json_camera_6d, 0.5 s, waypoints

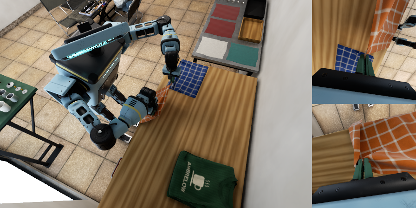R -20 59 1018, 12 53 84, 37 -81 46, 5. L 112 -158 1077, 12 53 84, -92 -26 30, 2. Base. Camera 1852, -5 -51 -86
{"right": {"position": [-0.020, 0.059, 1.018], "rotation": [-0.920, -0.258, 0.294, 0.372, -0.809, 0.456], "gripper": 0.005}, "left": {"position": [0.112, -0.158, 1.077], "rotation": [-0.378, 0.807, -0.455, -0.918, -0.261, 0.299], "gripper": 0.002}, "base": [0.000, 0.000, 0.000]}

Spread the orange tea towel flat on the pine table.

{"right": {"position": [0.000, 0.065, 1.013], "rotation": [-0.919, -0.252, 0.303, 0.373, -0.806, 0.460], "gripper": 0.004}, "left": {"position": [0.132, -0.151, 1.073], "rotation": [-0.377, 0.807, -0.454, -0.916, -0.252, 0.313], "gripper": 0.001}, "base": [0.000, 0.000, 0.000]}
